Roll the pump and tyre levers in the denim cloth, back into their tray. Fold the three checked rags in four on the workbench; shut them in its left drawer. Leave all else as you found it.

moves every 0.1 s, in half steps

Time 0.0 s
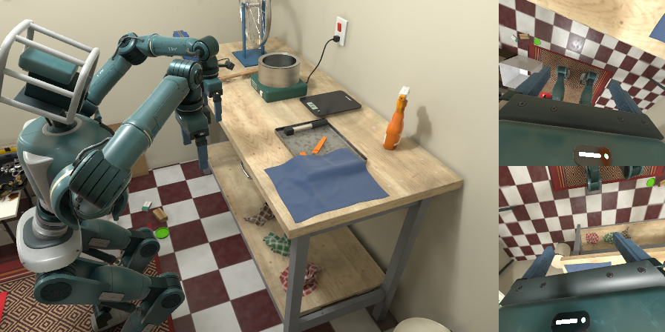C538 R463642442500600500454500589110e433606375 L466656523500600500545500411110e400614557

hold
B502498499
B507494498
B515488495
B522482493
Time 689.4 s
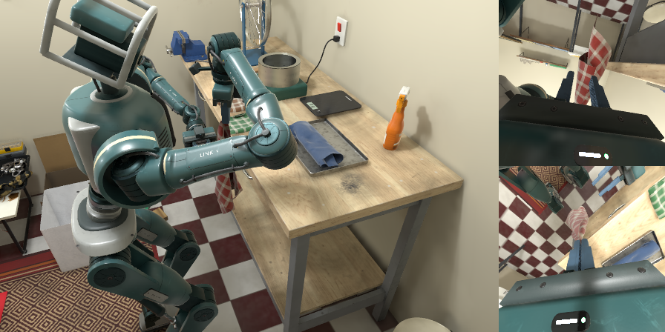C538 R481636474496599510512491599002e510607403 L462690499533530411594501534030e390646592

R501498501499470496500e493480496
R500498500499470499500
R500498500499470499500 L500500500
R500498500497470497500e497490503
R500498500497470497500e492478497
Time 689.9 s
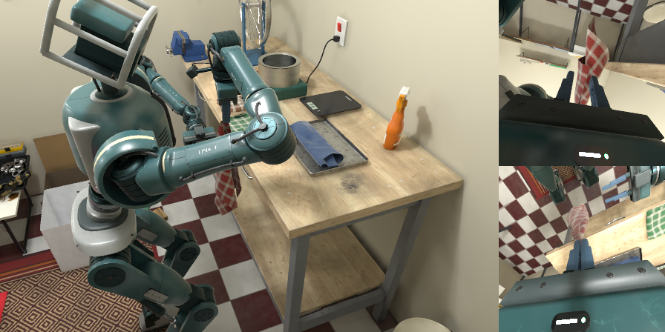C538 R481636474496600506480493598002e509604403 L462690499533530410594501534030e390646592

R500498500499470499500
R503498500499470499500
R501498501497470497500e497490503
R500498500497470497500e493480496
R500498500500470497500
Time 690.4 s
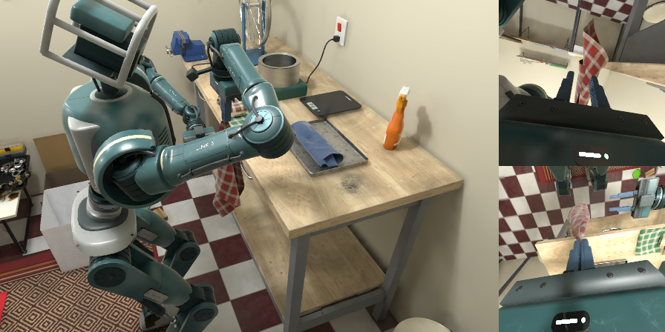C538 R481635474497600504453495588002e508601404 L462690499533530411594500534030e390645592

R503500500500470497500
R501500501497470497500e496490504 L500500500
R500498500497470497500e490478498
R500496500497472497500
R503498500499472499500
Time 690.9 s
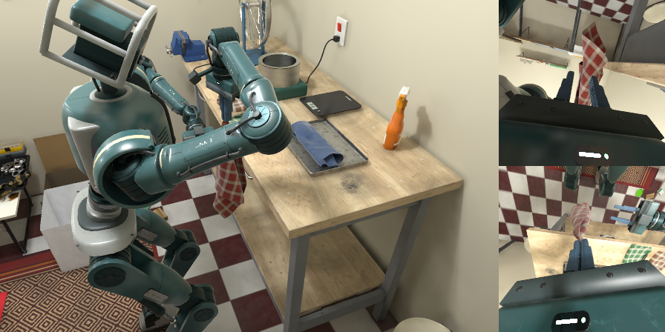C538 R481635474499600501430498571002e507599404 L462690499533530411594500534030e390645592

R501500501499470499500
R501500501497472497500e496490501
R501498501499476499500e490478496
R500498500499482499500
R501500499499490499500
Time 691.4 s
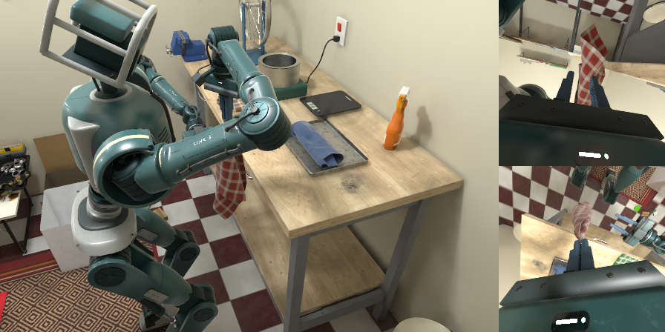C538 R482635474500600500416500554002e506597405 L462690499533531411594501534030e390645592

R500500500500494500500
hold
hold
hold
hold
hold
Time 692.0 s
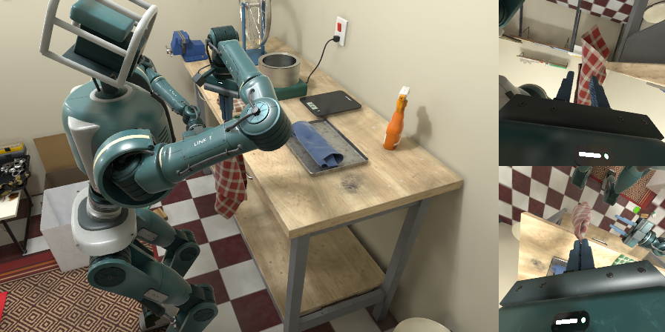C538 R482635474500600500415500553002e506597405 L462690499533530411594501534030e390645592

hold
hold
hold
hold
hold
hold
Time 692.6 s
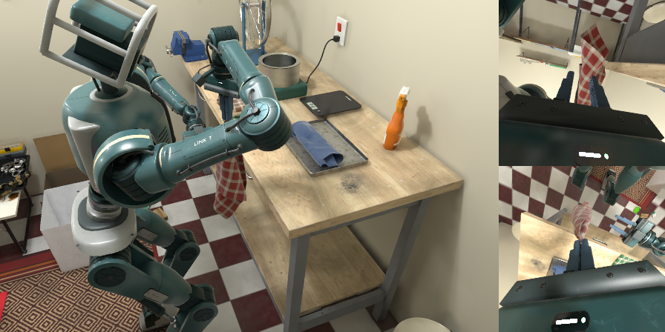C538 R482635474500600500415500553002e506597405 L462690499533530411594501534030e390645592

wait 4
L500500500500500500490
R500500500500504500500 L501494499
R500500500500508500500 L503488497
R500500500500512500500 L503480494
R500500500500518500500 L506470492499500499500
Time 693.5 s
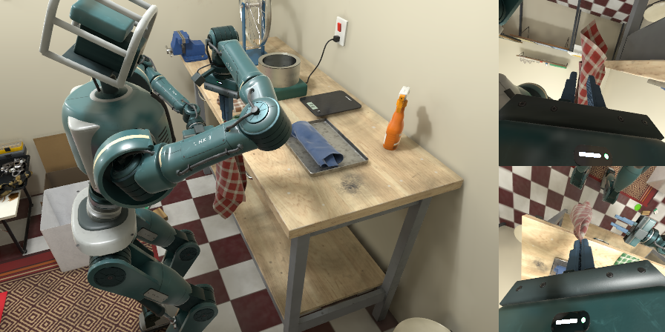C538 R482635474500600500417500556002e506597405 L462688498533531411594500534020e390645593

R500500500500522500500 L507462490
R500500500500524500500 L507458490499500499500
R500500500500524500500e493488493 L507458490496500498500
R500500500500524500500 L509458489
R500500500500526500500 L509456489
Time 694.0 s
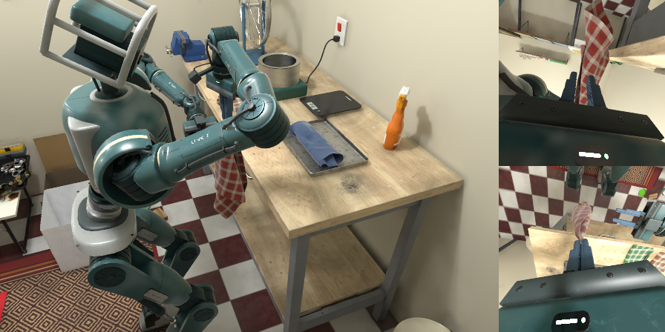C538 R482635474500600500433500574002e505594404 L465676495533528410594500534020e392642593

R500500500500526500500 L509458489499500499500
R500500500500526500500 L509458489496500498500
R500500500500524500500 L507458490
R499500499500524500500 L507458490499500499500
R499500499500524500500 L509460489497500497500
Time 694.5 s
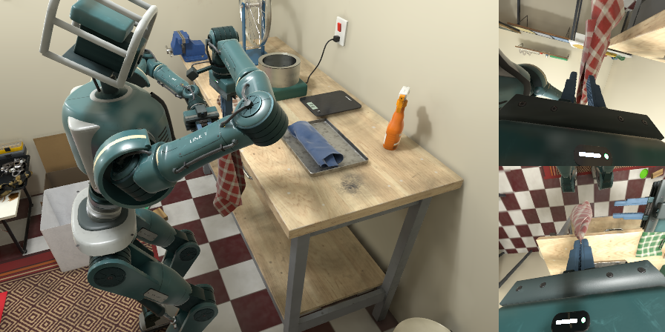C538 R482635474500600500453500588002e504593403 L467664493533526409594500534020e394639594

R500500500501524499500 L507462490
R501500501501520499500 L506466492497500500500
R500500500500514500500 L504474493
R500500500500510500500 L504486496
L501494499
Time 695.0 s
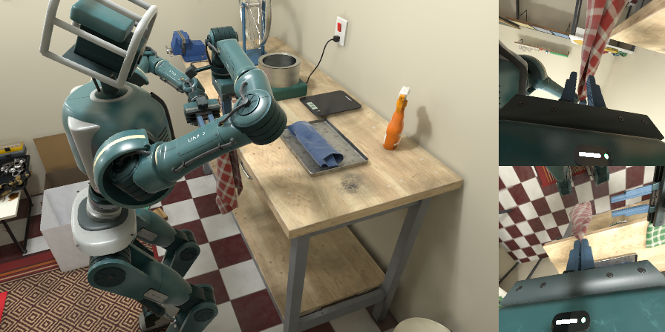C538 R482635474500600500469500595002e503591403 L468656490533525409594500534020e397638594

hold
hold
hold
hold
hold
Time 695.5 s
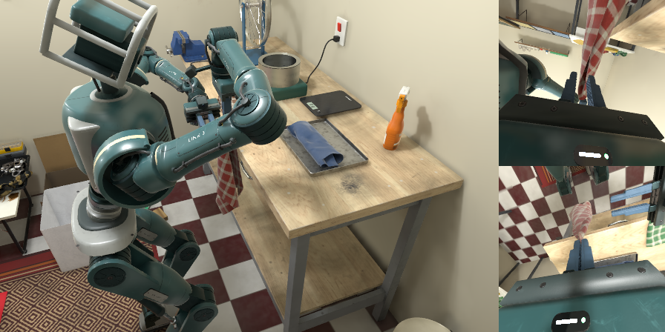C538 R482635474501600500469500595002e503591403 L468656490533524409594500534020e397638594

hold
hold
hold
hold
hold
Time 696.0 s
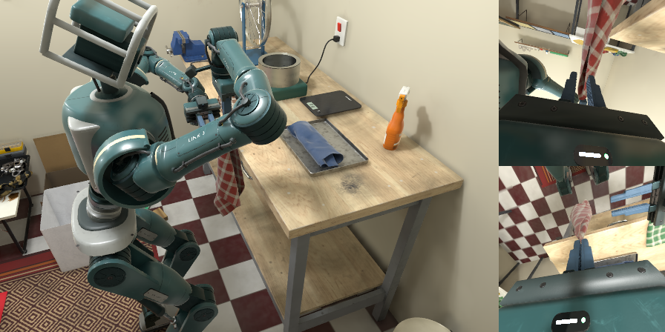C538 R482635474501600500469500595002e503591403 L468656490533524409594500534020e397638594

hold
hold
L501498499
L503496494
L503492489499500499500
L502488484
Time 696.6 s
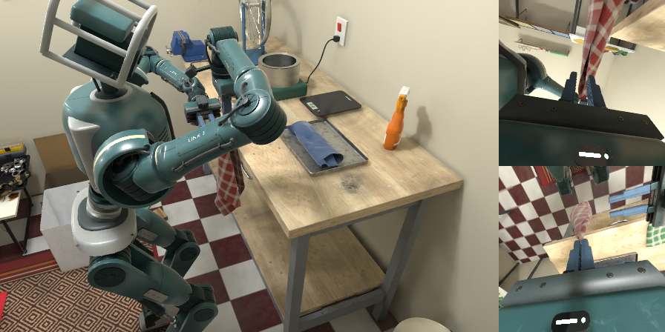C538 R482635474501600500469500595002e503591403 L469655489533524409594500534020e399638594

L502486482497500500500
L503486480497500500500
L503486477496500498500
L503486477
L505486479
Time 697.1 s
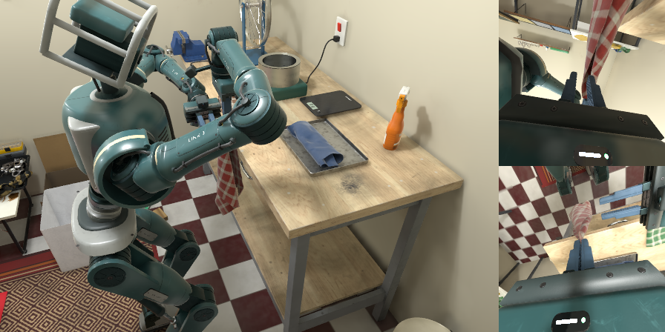C538 R482635474501600500469500595002e503591403 L470651483533521408594500534020e405636593

L506490480499498499500
L506496480
L505500482
L506502483
L507502482
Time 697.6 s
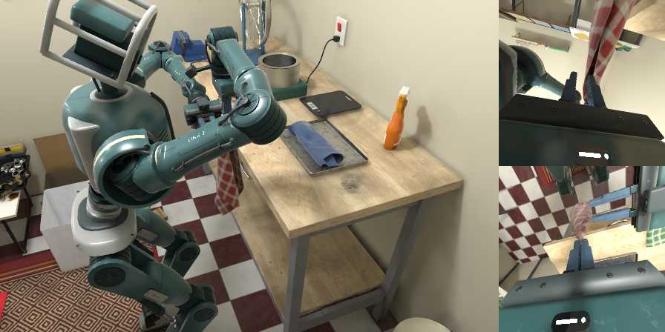C538 R482635474501600500469500595002e503591403 L471650478534521408594500535020e413633592

L507502482
L506502483
L506502483
L507502485
L507504485
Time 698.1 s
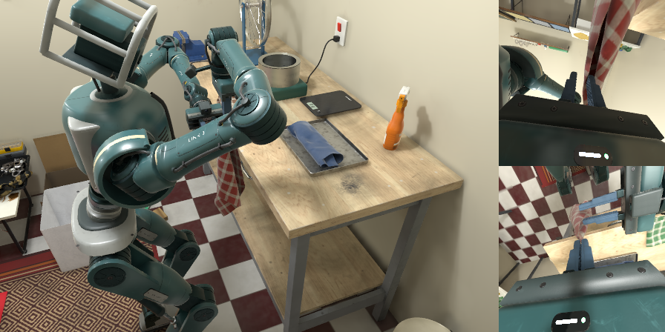C538 R482635474501600500469500595002e503591403 L473651473534521408594500535020e421627590

L506504486
L503502489
L502500493
hold
hold
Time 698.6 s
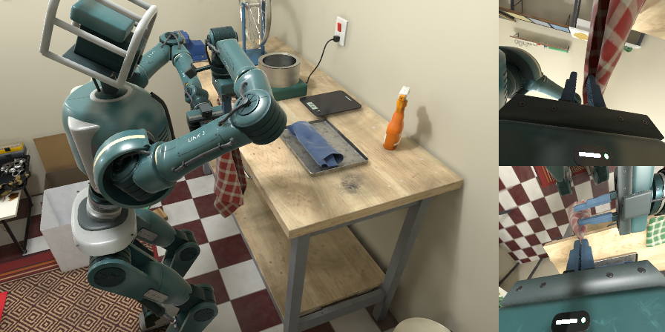C538 R482635474501600500469500595002e503591403 L474651471534521408594500535020e426623588

hold
hold
hold
hold
hold
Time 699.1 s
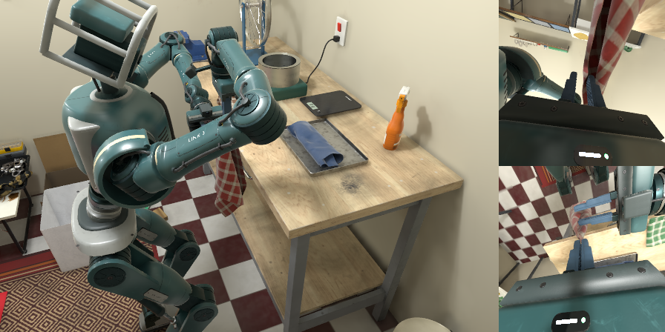C538 R482635474501600500469500595002e503591403 L474651471534521408594500535020e425623588

hold
hold
hold
hold
hold
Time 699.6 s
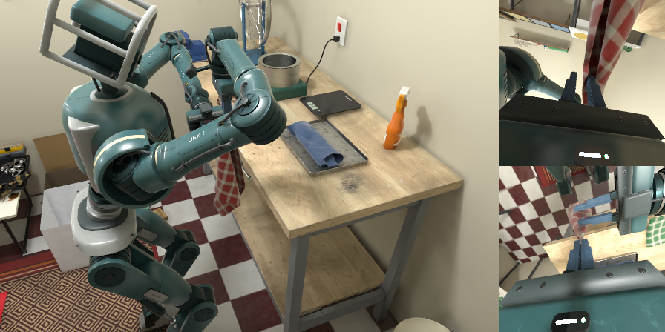C538 R482635474501600500469500595002e503591403 L474651471534521408594500535020e425623588

hold
hold
hold
hold
hold
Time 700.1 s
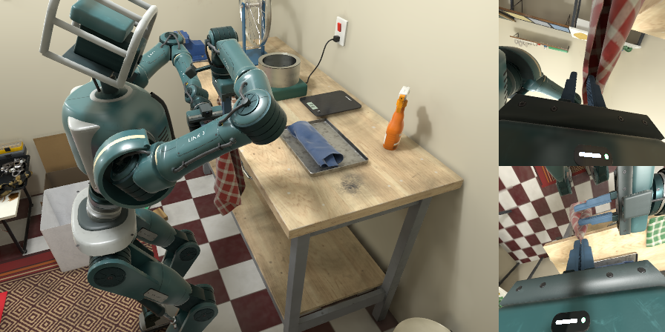C538 R482635474501600500469500595002e503591403 L474651471534521408594500535020e425623588

hold
hold
hold
hold
hold
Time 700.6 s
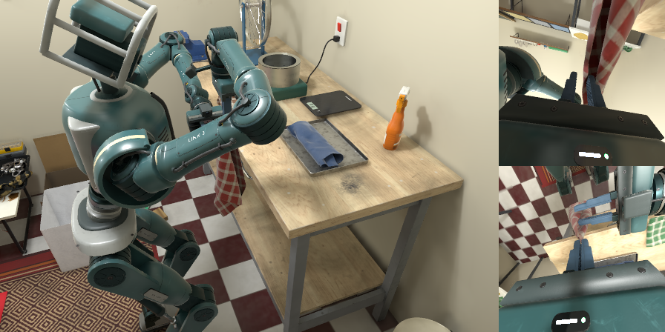C538 R482635474501600500469500595002e503591403 L474651471534521408594500535020e425623588

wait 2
L501500501
L501502504
L503506506
L501508507
L500510508499502501500
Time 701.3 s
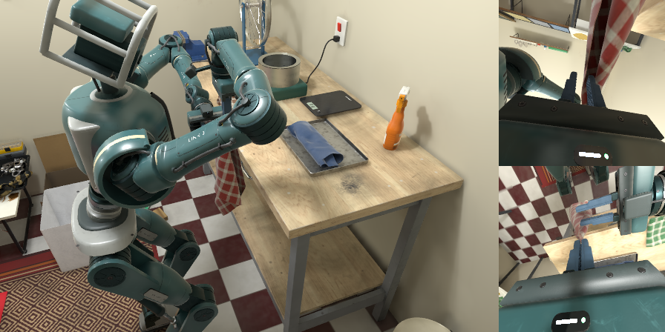C538 R482635474501600500469500595002e503591403 L474652472534521408594500535020e424626589

L501512510
L503514509
L501514504
L501516501
L501516501
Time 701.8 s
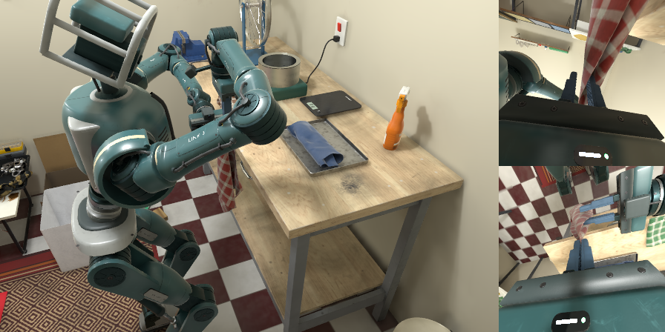C538 R482635474501600500469500595002e503591403 L475656473533520408594500534020e421635590

L501516501
L500516503
L500514503
L500512500
L500508500
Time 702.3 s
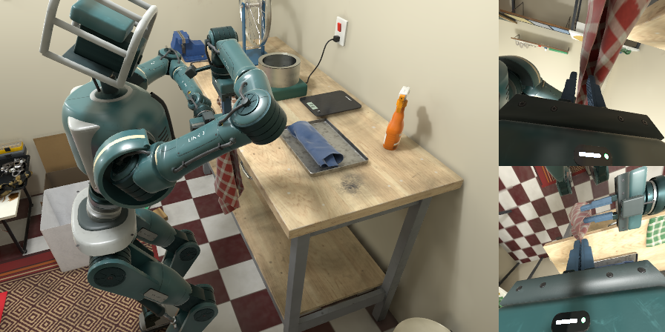C538 R482635474501600500469500595002e503591403 L475660474533520408594500534020e421639590

L500506500
hold
hold
hold
hold
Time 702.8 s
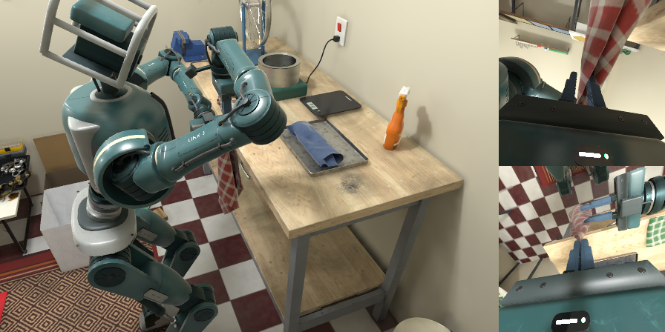C538 R482635474501600500469500595002e503591403 L475661474533520408594500534020e420639590

hold
hold
hold
hold
hold
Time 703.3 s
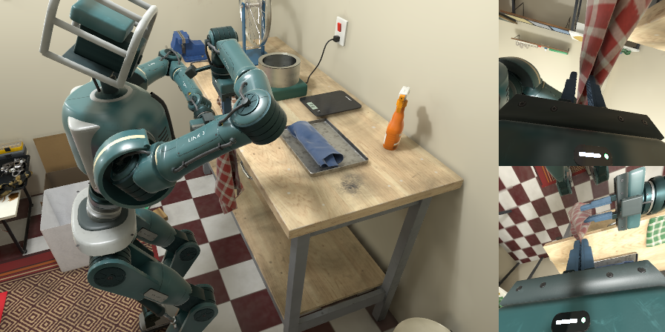C538 R482635474501600500469500595002e503591403 L475661474533520408594500534020e420639590

hold
hold
hold
L500502500
L500506500
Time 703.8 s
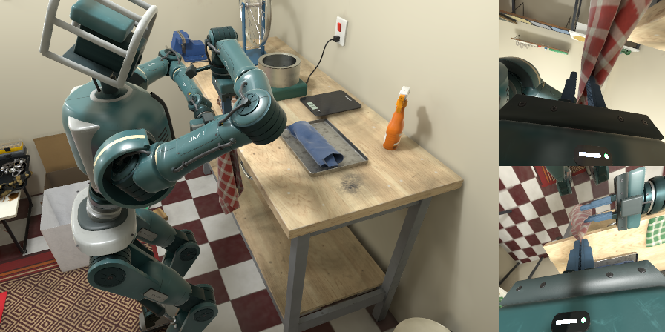C538 R482635474501600500469500595002e503591403 L475661474533520408594500534020e420640590

L500512503
L498518504
L498522504
L498524504
L498526504503500500500
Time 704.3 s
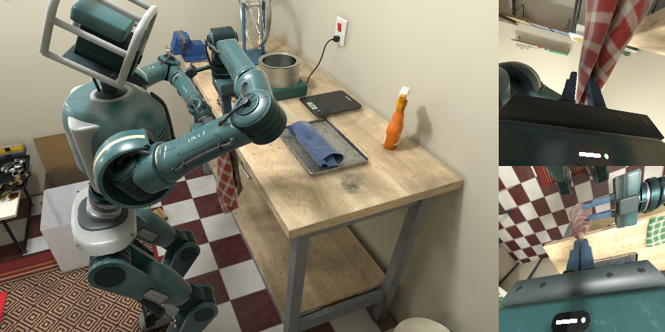C538 R482635474501600500469500595002e503591403 L474666475533520408594500534020e418645590

L498524504
L500524503
L498524504
L498524504
L500522503
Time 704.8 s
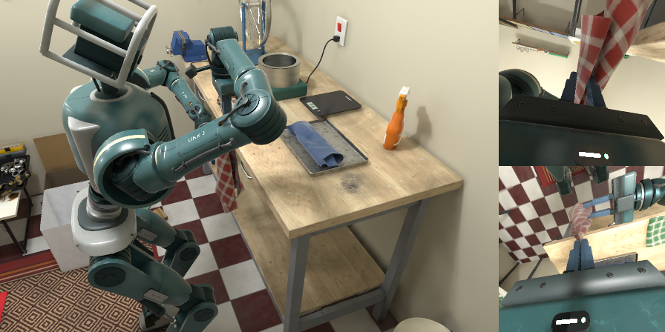C538 R482635474501600500469500595002e503591403 L474673476533521408594500534020e416651589

L500522503
L497520503
L497520503
L500520503
L500520503
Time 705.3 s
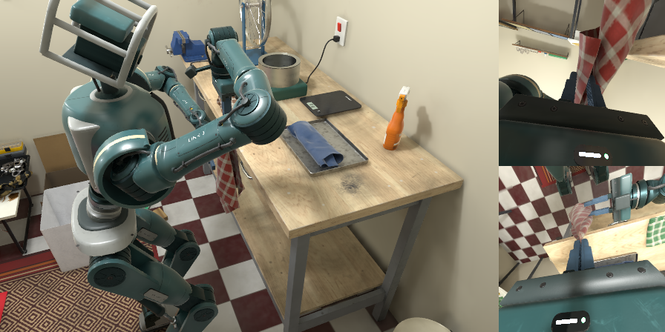C538 R482635474501600500469500595002e503591403 L474678477533521408594500534020e413656588

L499520501
L500520503
L500520503
L499520501
L499516501
